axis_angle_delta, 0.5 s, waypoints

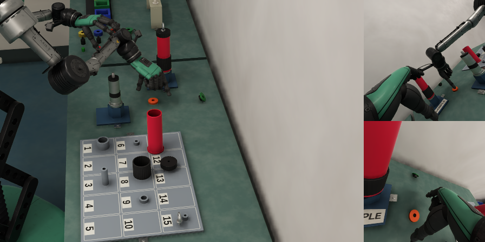R 450 -433 44, 1 -5 -100, 20 -98 5, 71, tips 15 -12 123, 16 106 124, 6 43 76, -10 40 66, -22 39 60. L 477 -207 159, 10 -71 -70, -9 70 -71, 96, tips 15 12 123, 21 -106 124, 4 -106 125, -12 -107 122, -28 -104 102. Base. Camera -990 -1535 1184, 68 46 -58, 56 -83 0

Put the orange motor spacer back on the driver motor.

right position: 0.0 0.1 -1.3; rotation: -0.01 0.01 -1.00 1.8; gripper: 5.0; thumb: 0.0 1.6 -0.1; index: 0.0 -1.2 0.1; middle: 0.0 0.1 -0.1; ring: 0.0 0.0 0.0; little: 0.0 0.0 0.0
base: 0.0 0.0 0.0
